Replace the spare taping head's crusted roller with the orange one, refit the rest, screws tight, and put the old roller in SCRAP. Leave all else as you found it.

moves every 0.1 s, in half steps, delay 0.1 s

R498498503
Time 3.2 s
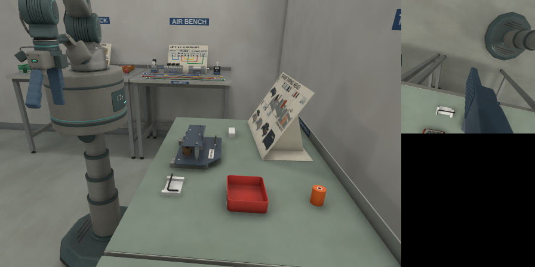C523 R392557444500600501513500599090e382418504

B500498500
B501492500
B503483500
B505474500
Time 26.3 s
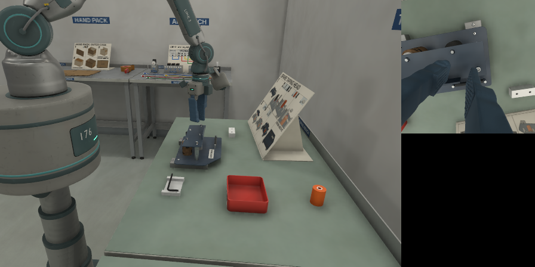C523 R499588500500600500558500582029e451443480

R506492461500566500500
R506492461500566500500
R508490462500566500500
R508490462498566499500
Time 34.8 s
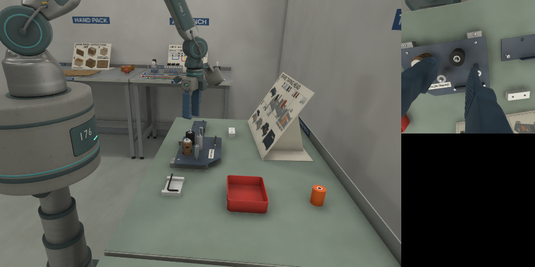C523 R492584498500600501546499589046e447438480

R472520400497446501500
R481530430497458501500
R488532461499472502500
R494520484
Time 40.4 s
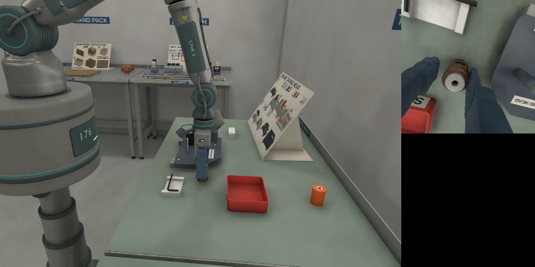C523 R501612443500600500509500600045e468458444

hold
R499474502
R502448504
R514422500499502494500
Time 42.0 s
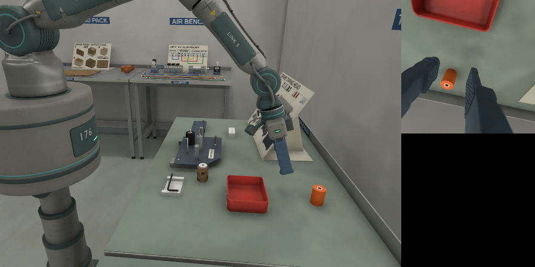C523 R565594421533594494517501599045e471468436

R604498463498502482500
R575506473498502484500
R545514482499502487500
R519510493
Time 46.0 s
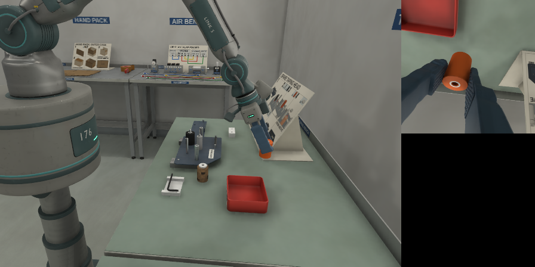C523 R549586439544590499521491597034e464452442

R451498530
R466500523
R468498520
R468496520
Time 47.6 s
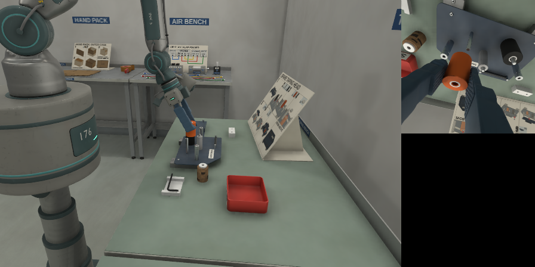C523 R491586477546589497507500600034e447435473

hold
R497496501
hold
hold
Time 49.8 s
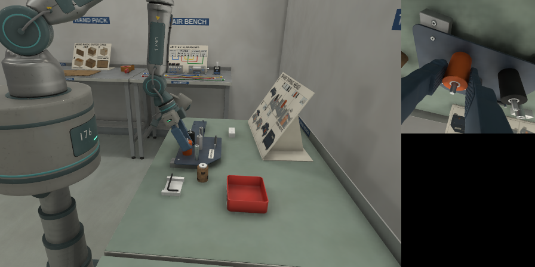C523 R489606478546589497506500600034e459453480

hold
R498490499
R500470500
R500444500501498503493
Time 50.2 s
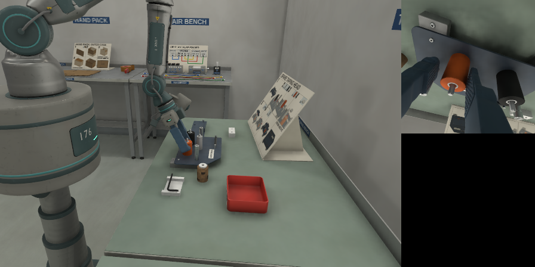C523 R488605478546589497506500600046e458453480

R501418491498494513500
R504410472498494521500
R513436451503498524500
R520468434505502525500
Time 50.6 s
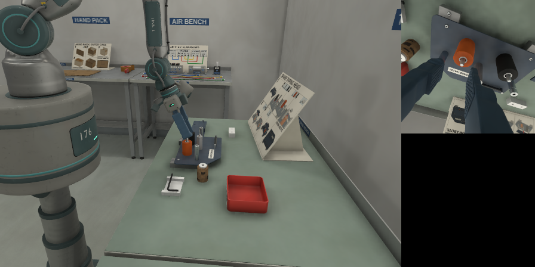C523 R489591476539592498503501600039e449437473

R524484432506504523500
R517490449508504517500
R508496459507504512500
R505500467509502508500
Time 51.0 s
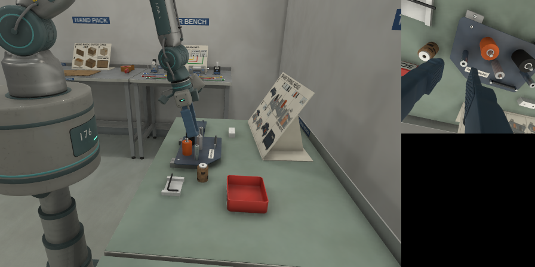C523 R494586464523597502505497600039e448433458

R507502468509502508500
R508502467510502507500
R508500467509502508500
R509504461512502510500
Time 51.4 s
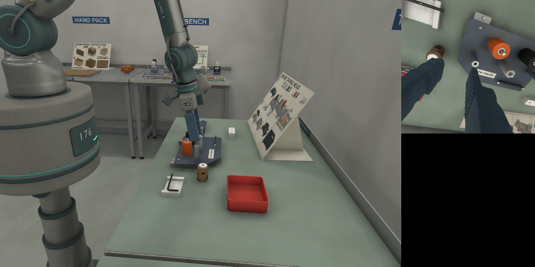C523 R496586457517598508507491599039e450434451

R519522443524500514500
R522536433533500515500
R518538447532498514500
R508530474522496507500
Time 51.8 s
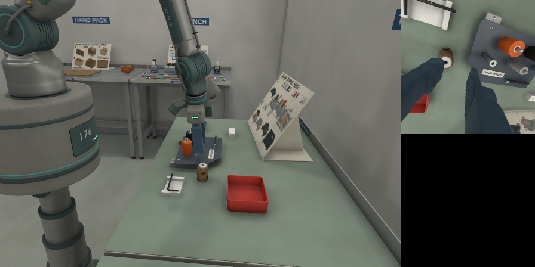C523 R500590446508597524509475596039e456441436

R500516493511498502500
hold
hold
hold
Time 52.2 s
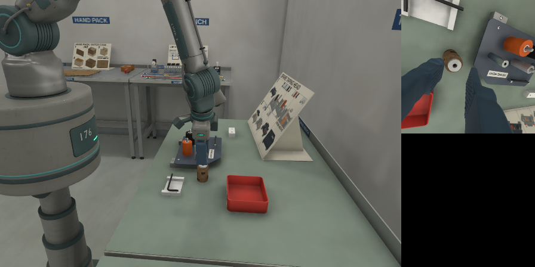C523 R501595443504594535509465593039e460448429

R499518502
R500536500
R500542500
R500534500
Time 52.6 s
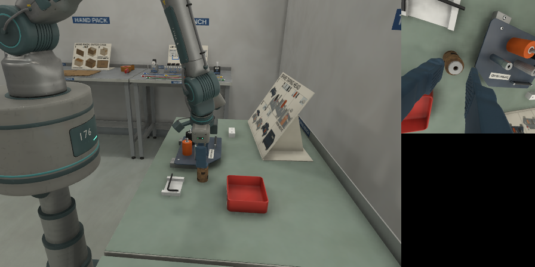C523 R502599443503594534508465593039e462451429

R498520496
R497508491
R497500486
R496500488
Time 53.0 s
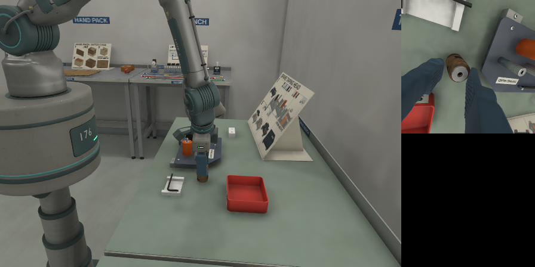C523 R502604442504594534509465593039e464456428

R497500493
hold
hold
R497496501499500502483
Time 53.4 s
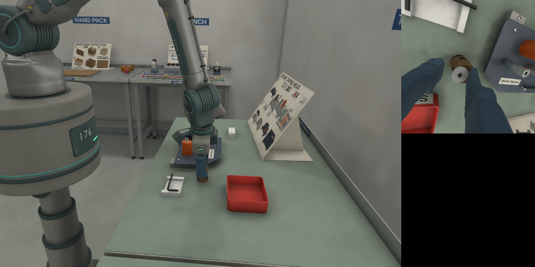C523 R502604440504594534508465593039e464456426

hold
hold
hold
hold
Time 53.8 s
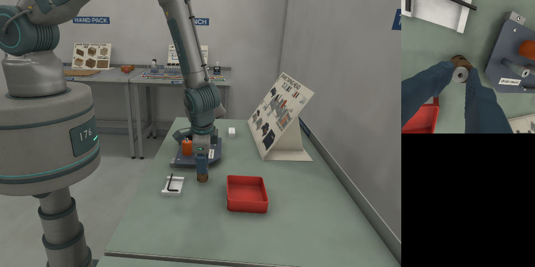C523 R502604440503594534509466594024e464456427

hold
R498498499501500498497
hold
R497498501
hold
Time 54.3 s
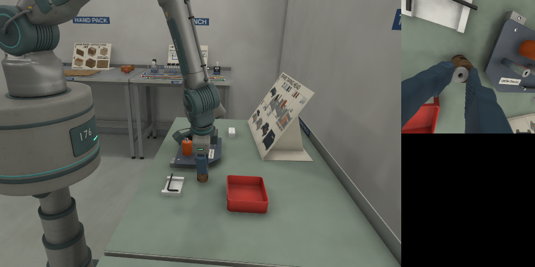C523 R502604440504594535509465593024e464456426

hold
hold
R499478502
R498458503
R495440511
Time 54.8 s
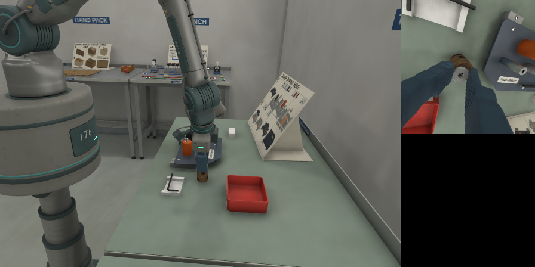C523 R502601440504594535509465593024e463455426

R489432524
R481436550
R473450578
R468474599499500502500
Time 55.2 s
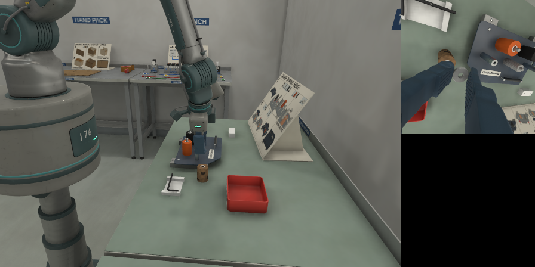C523 R499589447504594534509465593024e457443431

R466494607
R466504602
R469504590
R475502567
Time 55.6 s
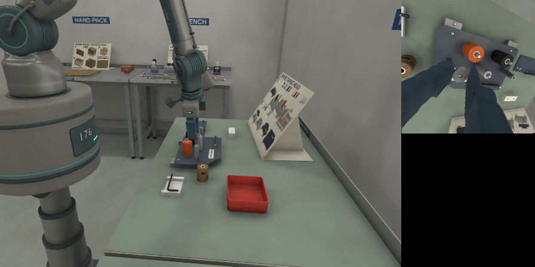C523 R492588469503594533509467594024e455439446

R483500544
R490498519
hold
R498498499
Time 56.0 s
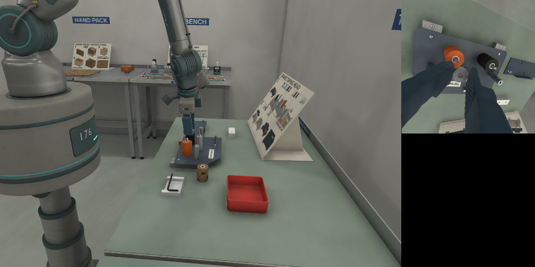C523 R489588477503594533509466594024e454438453

hold
R497500498
R488514497
R481528497
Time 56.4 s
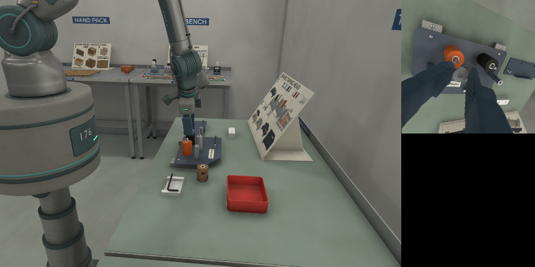C523 R489588477503594534509466594024e454438453

R484530499
R493522500
R497516501
R501510503
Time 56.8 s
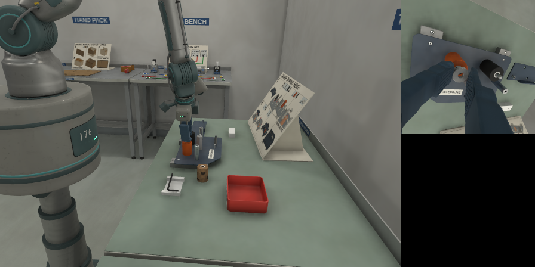C523 R487595477503594534509466594024e457442453

R499510502
R498510499
hold
hold
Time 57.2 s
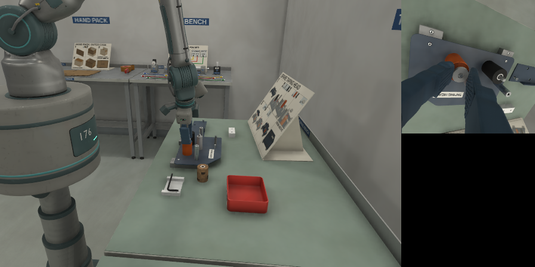C523 R487597477503594534509466594024e459445454

hold
R497498501500500500510
hold
hold
hold
